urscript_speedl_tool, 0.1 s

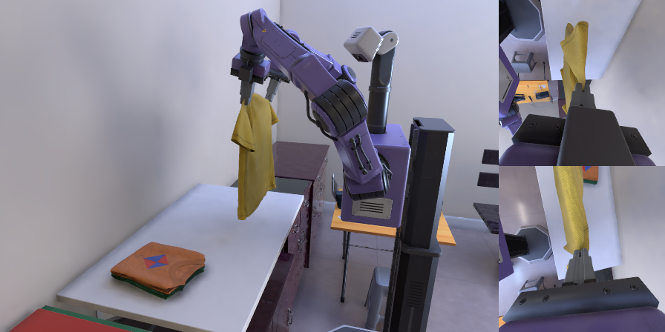R 72 166 1339, -34 91 -26, -92 -26 28, 2. L -10 138 1073, -13 91 40, -93 -26 28, 3. Base. Camera 610, 0 30 95, 100 0 0

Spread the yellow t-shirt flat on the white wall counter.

speedl(in_tool([-0.013, -0.008, 0.060, 0.09, 0.26, 0.01]), a=5) # right
rq_move(255) # right
speedl(in_tool([-0.011, 0.007, -0.002, 0.00, 0.00, 0.00]), a=5) # left
rq_move(247) # left
set_base([0.000, 0.000, 0.00])
